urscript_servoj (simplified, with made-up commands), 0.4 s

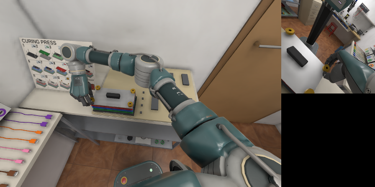R joints 81 -2 -83 55 113 -104 -108, 487 127 110, 0 0 -100, -98 18 0, 21, tips 15 29 125, 24 66 126, 6 65 125, -10 40 65, -22 39 59. Torso joints 606. Base. Head -17 53. Camera 125 -22 569, 57 -18 -80, -29 -96 0
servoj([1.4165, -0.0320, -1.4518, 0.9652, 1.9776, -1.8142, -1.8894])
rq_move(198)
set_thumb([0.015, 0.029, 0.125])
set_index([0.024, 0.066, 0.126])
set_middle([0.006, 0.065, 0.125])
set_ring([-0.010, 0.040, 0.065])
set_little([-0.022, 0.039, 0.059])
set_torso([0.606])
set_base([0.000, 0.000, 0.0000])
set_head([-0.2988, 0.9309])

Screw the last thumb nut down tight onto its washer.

servoj([1.3701, 0.2467, -1.4155, 1.3662, 1.9201, -1.3245, -1.1243])
rq_move(245)
set_thumb([0.017, 0.044, 0.121])
set_index([0.023, 0.059, 0.123])
set_middle([0.006, 0.060, 0.124])
set_ring([-0.010, 0.040, 0.061])
set_little([-0.020, 0.039, 0.055])
set_base([0.000, 0.000, -0.0004])
set_head([-0.2973, 0.9308])
